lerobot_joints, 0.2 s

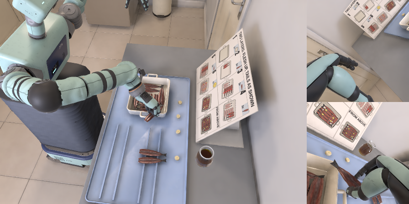R joints 131 57 -112 103 -133 85 -99, 619 -175 75, 8 -4 -100, 87 -48 9, 11, tips 13 23 105, 13 57 105, 6 36 58. L joints 91 112 -38 126 131 -97 75, 434 323 225, 0 0 -100, -100 0 0, 81, tips 13 10 103, 18 -89 104, 3 -90 105. Torso joints 139. Base. Camera 725 -654 827, -12 58 -81, 98 20 0
{"right_j1.pos": 130.8, "right_j2.pos": 57.2, "right_j3.pos": -112.4, "right_j4.pos": 102.7, "right_j5.pos": -133.4, "right_j6.pos": 85.3, "right_j7.pos": -99.4, "right_grip.pos": 14, "right_thumb_x.pos": 12.7, "right_thumb_y.pos": 22.8, "right_thumb_z.pos": 104.7, "right_index_x.pos": 12.5, "right_index_y.pos": 57.2, "right_index_z.pos": 104.8, "right_middle_x.pos": 5.6, "right_middle_y.pos": 36.2, "right_middle_z.pos": 58.5, "left_j1.pos": 90.6, "left_j2.pos": 112.3, "left_j3.pos": -38.4, "left_j4.pos": 125.6, "left_j5.pos": 130.8, "left_j6.pos": -97.2, "left_j7.pos": 74.8, "left_grip.pos": 100, "left_thumb_x.pos": 12.8, "left_thumb_y.pos": 10.3, "left_thumb_z.pos": 103.3, "left_index_x.pos": 17.8, "left_index_y.pos": -89.1, "left_index_z.pos": 104.2, "left_middle_x.pos": 3.4, "left_middle_y.pos": -89.6, "left_middle_z.pos": 105.2, "t1.pos": 139.5, "forward.pos": 0.0, "left.pos": 0.0, "turn_left.pos": 0.0}

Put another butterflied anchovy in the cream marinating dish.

{"right_j1.pos": 130.3, "right_j2.pos": 55.0, "right_j3.pos": -109.6, "right_j4.pos": 105.6, "right_j5.pos": -134.9, "right_j6.pos": 79.2, "right_j7.pos": -101.6, "right_grip.pos": 0, "right_thumb_x.pos": 12.9, "right_thumb_y.pos": 26.1, "right_thumb_z.pos": 103.6, "right_index_x.pos": 12.8, "right_index_y.pos": 54.5, "right_index_z.pos": 104.2, "right_middle_x.pos": 5.5, "right_middle_y.pos": 36.2, "right_middle_z.pos": 58.4, "left_j1.pos": 90.6, "left_j2.pos": 112.3, "left_j3.pos": -38.4, "left_j4.pos": 125.6, "left_j5.pos": 130.8, "left_j6.pos": -97.1, "left_j7.pos": 74.8, "left_grip.pos": 100, "left_thumb_x.pos": 12.8, "left_thumb_y.pos": 10.3, "left_thumb_z.pos": 103.3, "left_index_x.pos": 17.8, "left_index_y.pos": -89.1, "left_index_z.pos": 104.2, "left_middle_x.pos": 3.4, "left_middle_y.pos": -89.6, "left_middle_z.pos": 105.2, "t1.pos": 139.5, "forward.pos": 0.0, "left.pos": 0.2, "turn_left.pos": 0.0}
